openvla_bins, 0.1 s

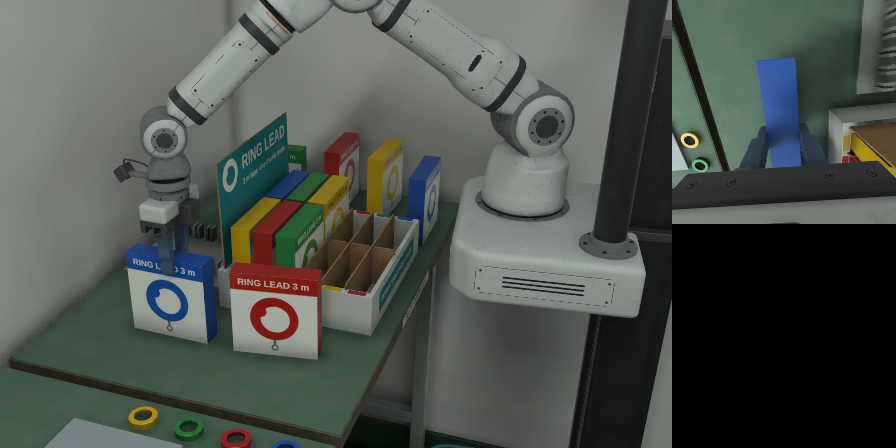R -267 61 1357, 0 90 43, 35 -40 85, 35. Base. Camera 772, 1 -90 -43

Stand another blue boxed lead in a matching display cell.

128 121 126 128 130 129 73 128 128 128
